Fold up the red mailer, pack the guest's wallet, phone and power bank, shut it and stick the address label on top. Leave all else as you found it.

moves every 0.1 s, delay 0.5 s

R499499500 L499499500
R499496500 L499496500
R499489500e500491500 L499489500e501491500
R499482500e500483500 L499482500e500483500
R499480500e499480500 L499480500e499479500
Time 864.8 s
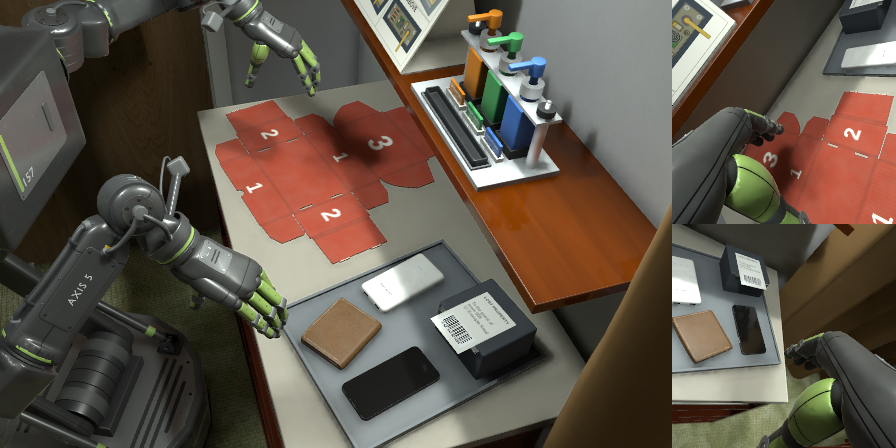C546 R471690388501600500599499484096t515488623i521606624m504606625r487607622l472604602e401678343 L478686514500600500401501515096t515512623i521394624m504394625r487393622l472396602e426673580

R499484500e499484500 L498484500e500484501
R499491500e499491500 L499491500e501491501
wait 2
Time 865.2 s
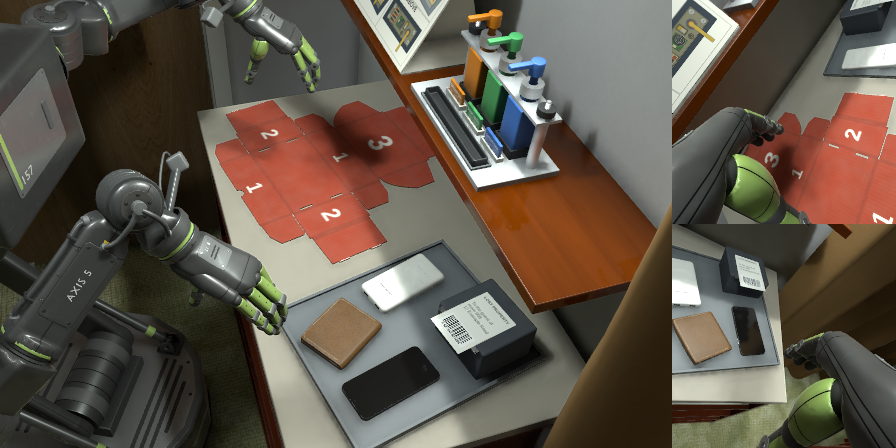C546 R471687388500600500599500484096t515488623i521606624m504606625r487607622l472604602e401677343 L478683514500600500401500515096t515512623i521394624m504394625r487393622l472396602e426671580

hold
hold
hold
B499501506
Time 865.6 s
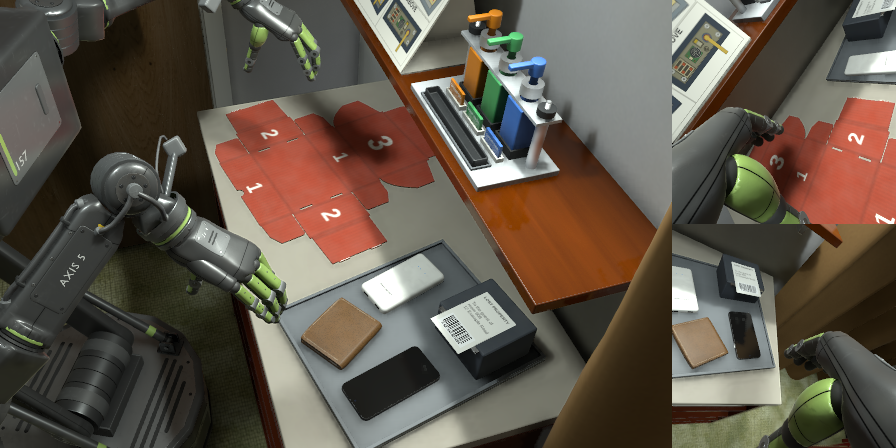C546 R471682388500600499599500484096t515488623i521606624m504606625r487607622l472604602e401670343 L478678514500600500401500515096t515512623i521394624m504394625r487393622l472396602e426664580

B495503519
B491506535
B488508549
B486510560
B484511567
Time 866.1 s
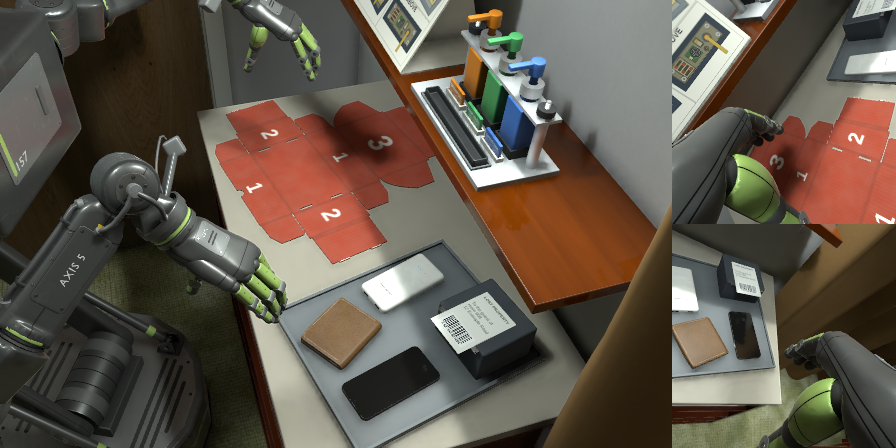C546 R471682388500600500599500484096t515488623i521606624m504606625r487607622l472604602e401670343 L478677514500600500401500515096t515512623i521394624m504394625r487393622l472396602e426664580

B483512570
L499499499 B483511569
B484510565
R499499498 B486509557
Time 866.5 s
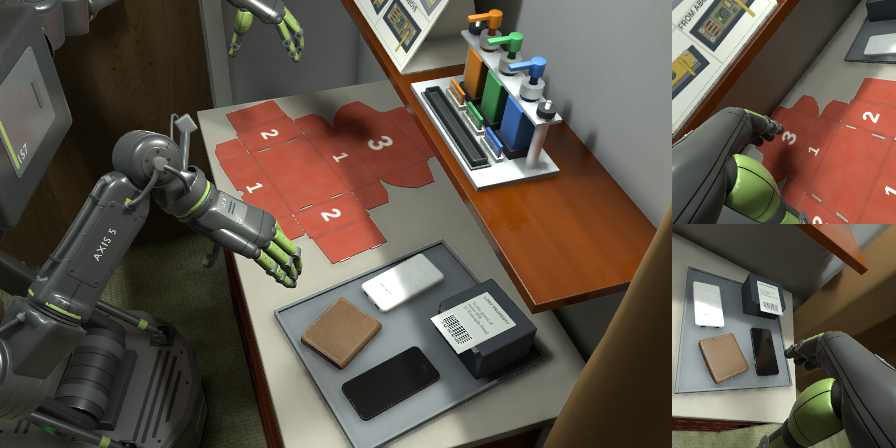C546 R475682405501600500600499496096t515488623i521606624m504606625r487607622l472604602e409670350 L468677531500600500400500503096t515512623i521394624m504394625r487393622l472396602e412664589

B489508546
B492505532
B496502516
hold
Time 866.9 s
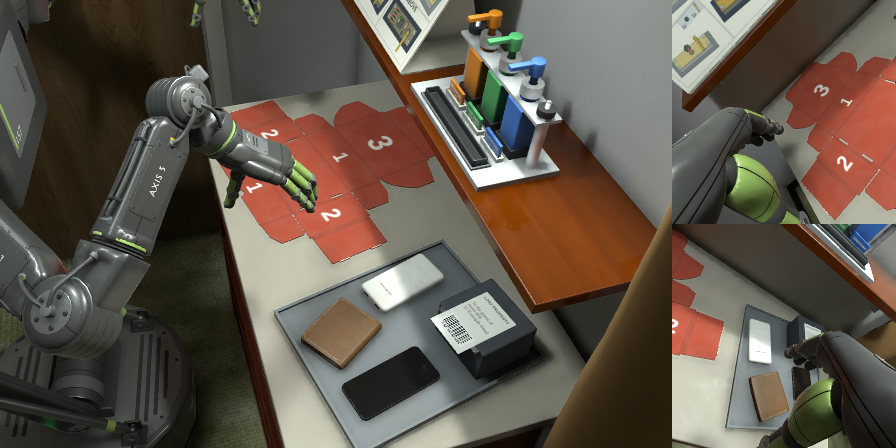C546 R478682438501600500599500517096t515488623i521606624m504606625r487607622l472604602e425670369 L445678559500600500402500482096t515512623i521394624m504394625r487393622l472396602e378664603

hold
hold
hold
hold
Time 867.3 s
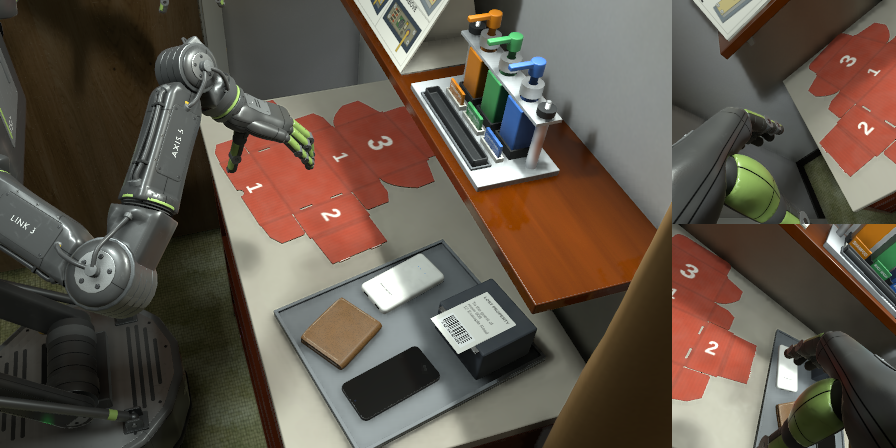C546 R477681457501600499596499529096t515488623i521606624m504606625r487607622l472604602e434670384 L428677573501600500405501470096t515512623i521394624m504394625r487393622l472396602e354664609

hold
hold
hold
R515508511501497498500 L517509498500503497500
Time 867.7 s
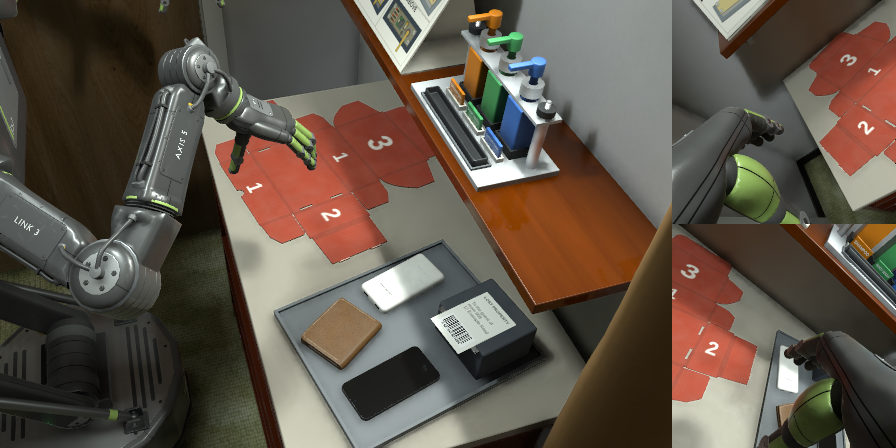C546 R478682456500600500596500529096t515488623i521606624m504606625r487607622l472604602e434670384 L429678572500600500405500470096t515512623i521394624m504394625r487393622l472396602e353664608

R531516522503494495500 L534518498501506494500
R538520527503493494500 L541523498501506494500
R538520527503494494500 L541522498501506494500
R537519527503494494500 L540521498501507493500
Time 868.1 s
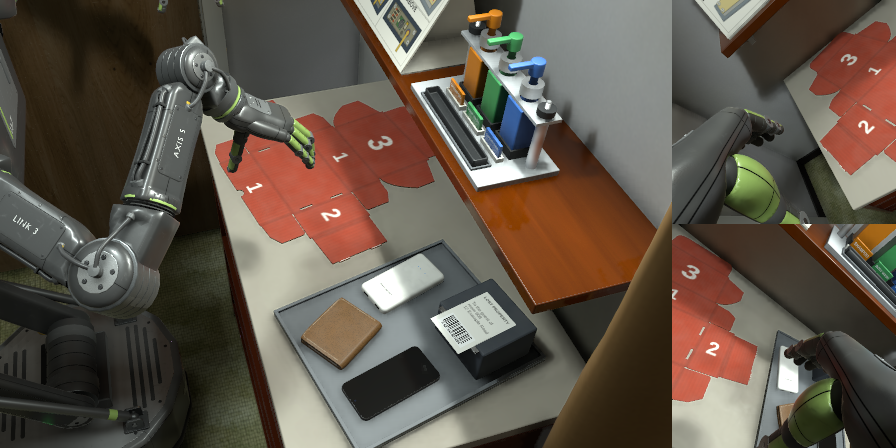C546 R477682456501600500596499529096t515488623i521606624m504606625r487607622l472604602e434670384 L428677572500600500405500470096t515512623i521394624m504394625r487393622l472396602e353664609

R536519526504493493500 L539521497501507492500
R536519526504493493500 L540521497501506492500
R537520526503493493500 L540522498501506493500
R537519527503493493500e507507527 L541522498501507493500
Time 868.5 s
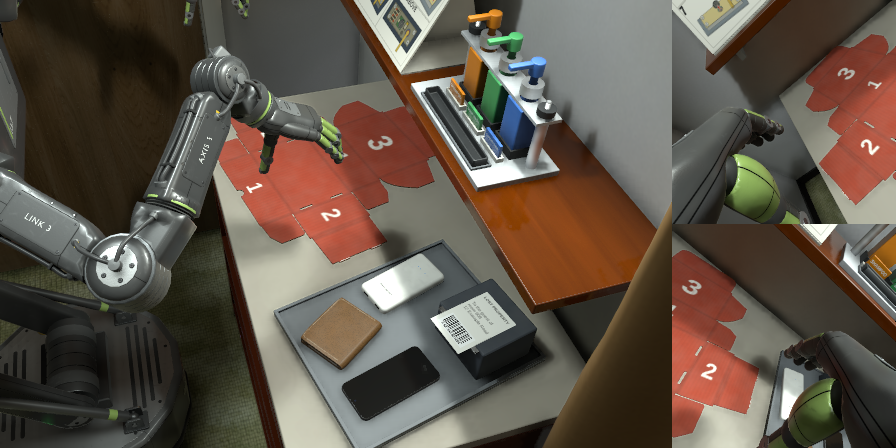C546 R491688465506600503593493537096t515488623i521606624m504606625r487607622l472604602e437674390 L443685572507600501403507477096t515512623i521394624m504394625r487393622l472396602e357669607

R537520527504494493500e507505529 L541522498501507492500e518512488
R537519526504494493500 L540522498500506492500
R536518526503493493500 L540521498500506492500
R535517525503494493500 L538521498501506493500
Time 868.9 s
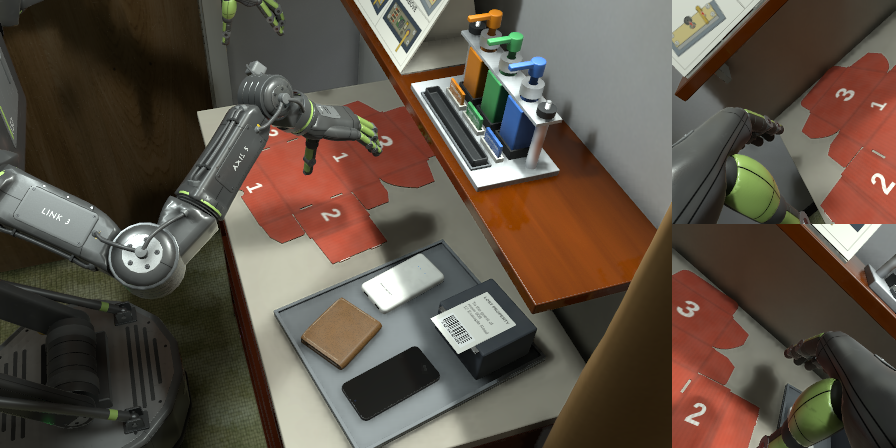C546 R507697477514599509588483545096t515488623i521606624m504606625r487607622l472604602e440679400 L461695571517599501402517487096t515512623i521394624m504394625r487393622l472396602e365676603

R533517524503494494500 L536519498501506494500
R522511516503496496500 L524512499501504495500
R508503506 L509504499
hold
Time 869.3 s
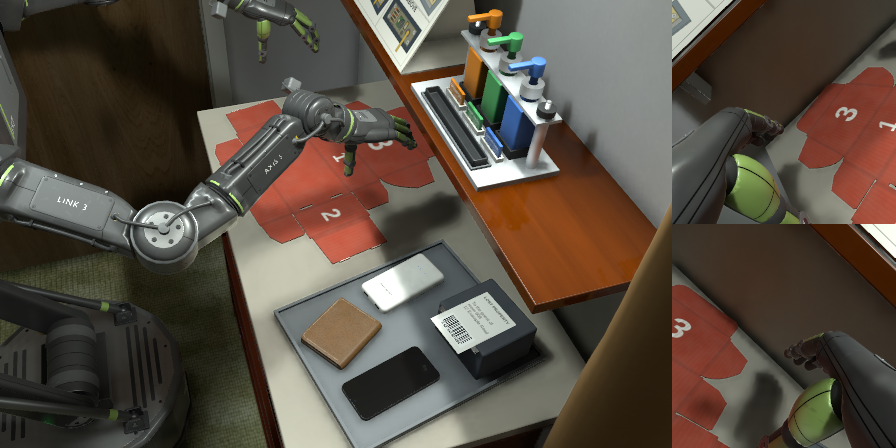C546 R524706489522596516581473553096t515488623i521606624m504606625r487607622l472604602e443682413 L480705571527596499404527497096t515512623i521394624m504394625r487393622l472396602e372681598

R498498499500500499500
R499499499
L500499500
hold
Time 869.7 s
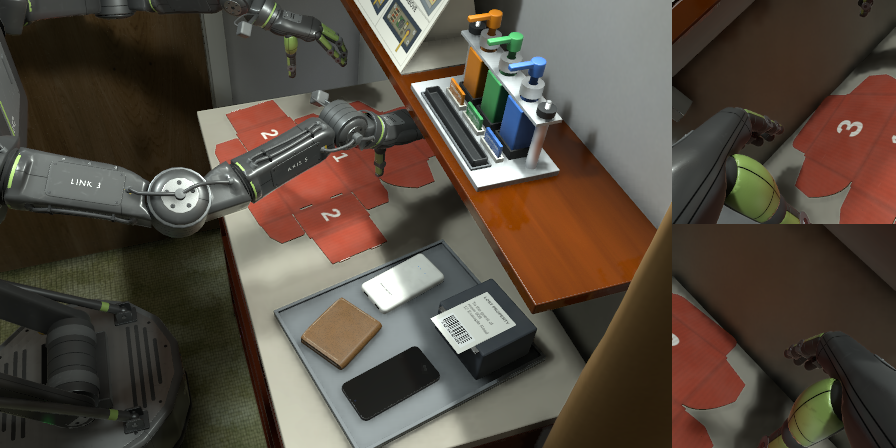C546 R536712498526594521575467557096t515488623i521606624m504606625r487607622l472604602e444681429 L493712570533594498406533504096t515512623i521394624m504394625r487393622l472396602e380685591

hold
R497498499
R496497498 L498496498
hold
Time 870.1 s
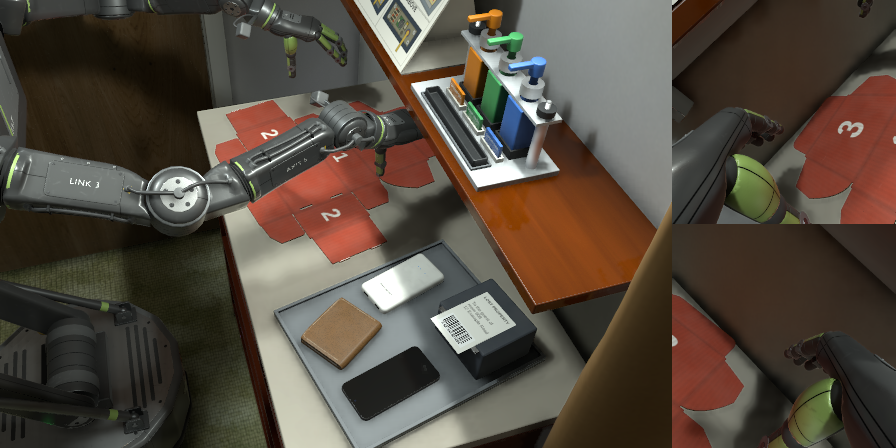C546 R537712498527594521575466557096t515488623i521606624m504606625r487607622l472604602e444681430 L493712570534594499406534504096t515512623i521394624m504394625r487393622l472396602e380686591

hold
hold
hold
R498519500 L498520501
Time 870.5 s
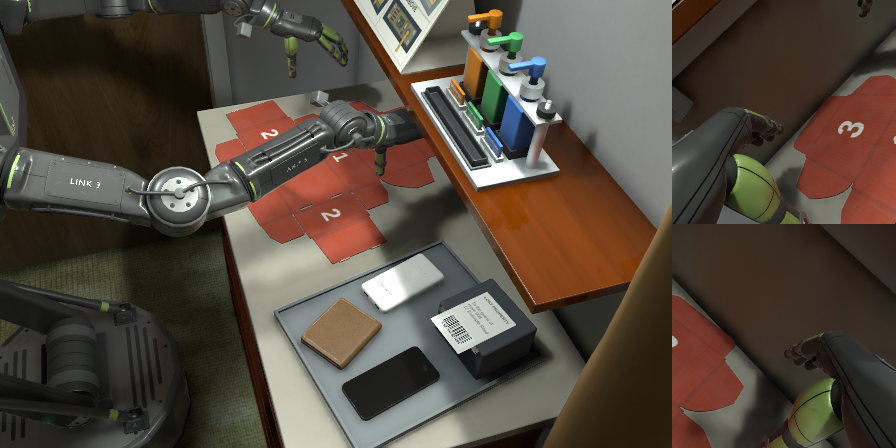C546 R536712498527594521575466557096t515488623i521606624m504606625r487607622l472604602e444681430 L493712570534594498406534504096t515512623i521394624m504394625r487393622l472396602e381686591

R498541500 L497541502
R498552500 L497552502
R498547500 L498547502
R498533499 L498533500e499510494
R498518499 L498517499
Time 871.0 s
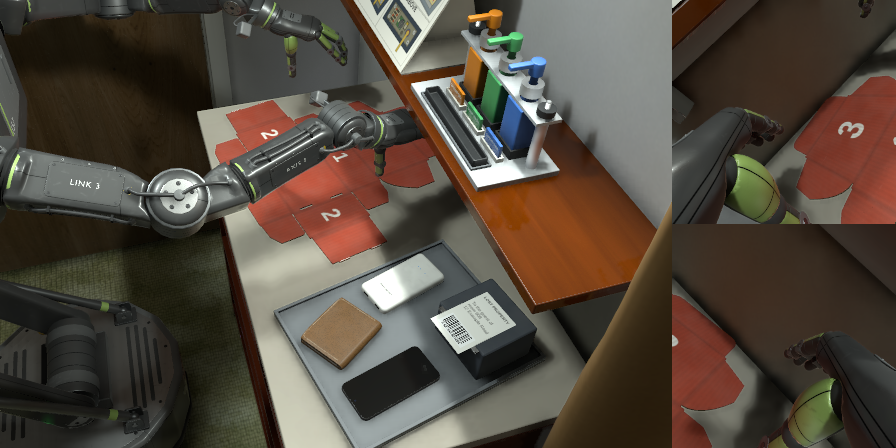C546 R536712498527594521575466557096t515488623i521606624m504606625r487607622l472604602e444681429 L493711570534594499406534504096t515512623i521394624m504394625r487393622l472396602e381685591

R498510499 L498509499
R497509498 L498510499
R497505499 L499506499
hold
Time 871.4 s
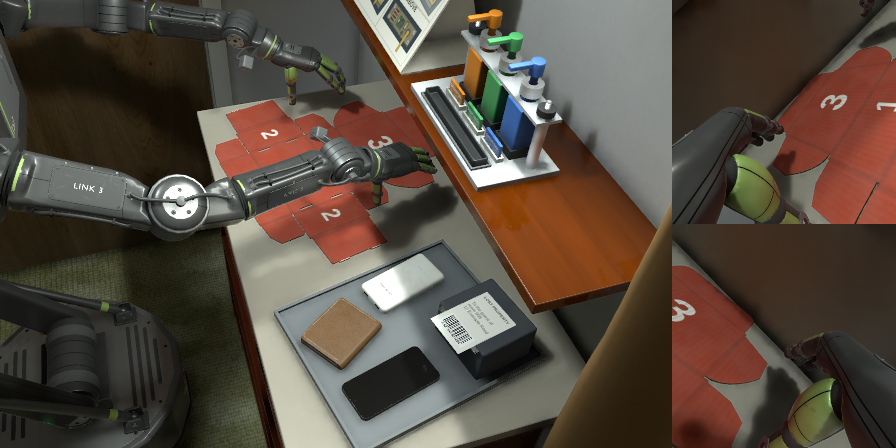C546 R536734498527594521575466557096t515488623i521606624m504606625r487607622l472604602e441688434 L492733571534594498406534505096t515512623i521394624m504394625r487393622l472396602e378694589

hold
R498501499 L499500499
R498503499 L499502499
hold
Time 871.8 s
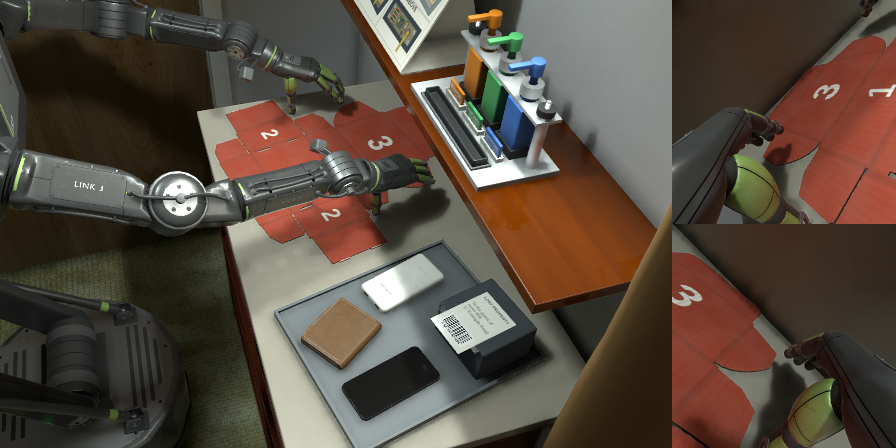C546 R536739498527594521575466557096t515488623i521606624m504606625r487607622l472604602e440690438 L492738571534594499406534504096t515512623i521394624m504394625r487393622l472396602e378696588

L500500499
hold
hold
R496500497t501501500 L498499499
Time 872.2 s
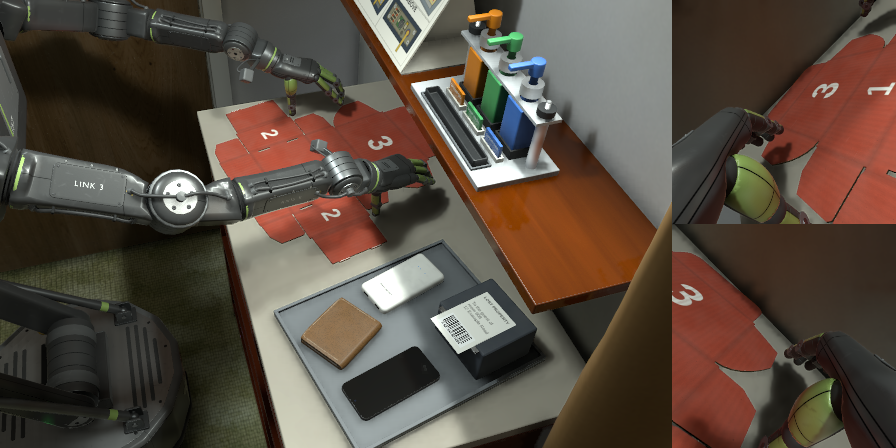C546 R536739498527594521575466557096t515487623i521606624m504606625r487607622l472604602e440690439 L492739571534594499406534504096t515512623i521394624m504394625r487393622l472396602e378696587

R493498495 L495498499
R487498492 L491497497
R480498490t501498500e496513463 L488497494
R476499488e495512463 L486498493
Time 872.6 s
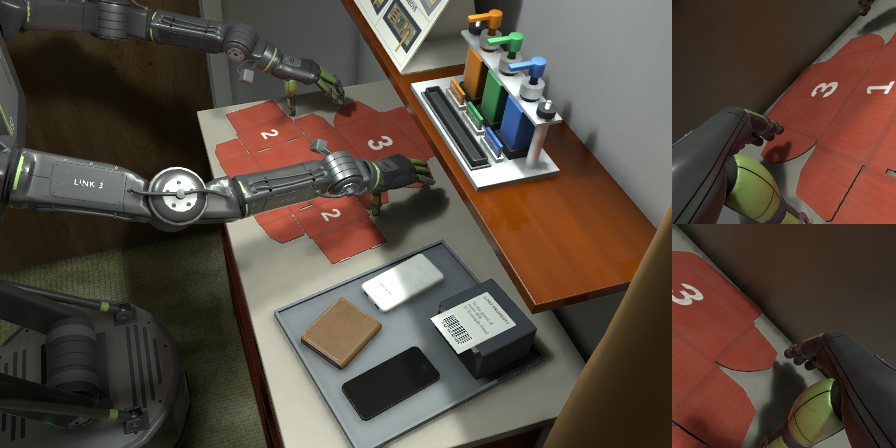C546 R536739498526594520575467557096t515488623i521606624m504606625r487607622l472604602e440689440 L492739571534594499406534505096t515512623i521394624m504394625r487393622l472396602e378696587

R475499488t501497499 L486498493
R476499489t501496499 L486498494
R477499490 L486499495
R478499490t500496499 L487499494
